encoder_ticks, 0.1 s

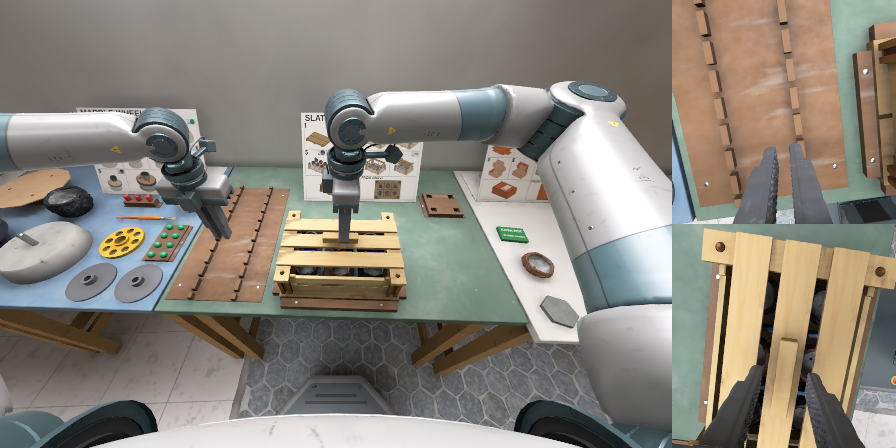R joints 96 20 -88 116 -83 91 8, 482 -18 168, 0 0 -100, -100 3 0, 44. L joints 108 57 -108 125 -84 82 -116, 491 290 138, 0 0 -100, -3 -100 0, 13. Torso joints 684. Base. Head 0 49. Camera 134 2 582, 66 0 -75, 0 -100 0
3143,2279,1042,3373,1099,3079,2137,44,3271,2692,816,3468,1090,2977,733,13,684,0,0,2048,2048,2602

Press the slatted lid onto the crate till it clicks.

3176,2349,1074,3399,1150,3110,2098,44,3272,2691,816,3468,1090,2978,734,13,684,0,0,2048,2048,2602
